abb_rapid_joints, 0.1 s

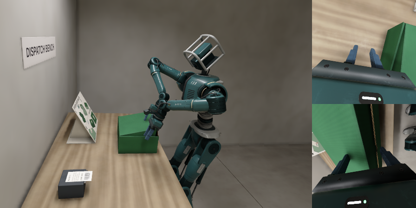R joints 115 9 -131 127 -114 57 36, 360 -51 162, 37 -1 -93, -93 2 -37, 90. L joints 109 66 -122 123 65 -60 64, 454 276 205, 42 -1 -91, -2 -100 0, 36. Torso joints 448. Base. Camera 687 1341 733, -23 -93 -29, -97 21 10
T_ROB_R: MoveAbsJ [114.9,9.1,-131.0,127.3,-114.4,57.0,35.8], vmax, fine, tool0;
T_ROB_R: g_MoveTo 90.3;
T_ROB_L: MoveAbsJ [109.3,65.6,-122.5,123.4,65.5,-60.4,63.7], vmax, fine, tool0;
T_ROB_L: g_MoveTo 36.4;
Set_torso [447.6];
Set_base [0.0,0.0,0.0];

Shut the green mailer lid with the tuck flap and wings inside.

T_ROB_R: MoveAbsJ [112.8,7.7,-132.5,126.5,-116.1,56.3,37.3], vmax, fine, tool0;
T_ROB_R: g_MoveTo 89.9;
T_ROB_L: MoveAbsJ [109.2,65.6,-122.5,123.4,65.4,-60.4,63.7], vmax, fine, tool0;
Set_base [-0.1,0.0,0.0];
